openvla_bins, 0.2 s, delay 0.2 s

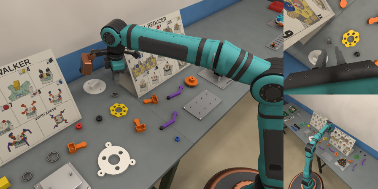R -113 -63 981, -7 72 69, 32 67 -67, 27. Base. Camera 741, 7 -72 -69

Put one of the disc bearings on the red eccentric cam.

128 131 132 128 128 128 63 128 128 128
